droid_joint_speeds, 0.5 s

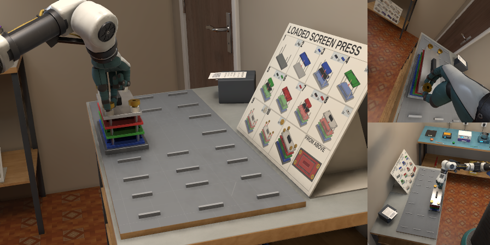R joints 17 51 90 75 -80 -42, 468 -439 993, -1 -1 -100, 72 69 -1, 20, tips 14 31 123, 23 66 125, 6 65 125, -10 40 58, -21 40 53. Torso joints 442. Base. Camera -192 -1424 1327, 64 70 -32, 73 -68 -7

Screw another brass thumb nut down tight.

[-0.37, -0.17, 0.54, -1.31, 0.20, 2.01, 0.95, 0.002, 0.001, 0.001, 0.000, 0.000, 0.000, -0.001, 0.000, 0.001, -0.002, 0.003, -0.004, -0.001, 0.004, -0.006, 0.000, 0.000, 0.000, 0.000]
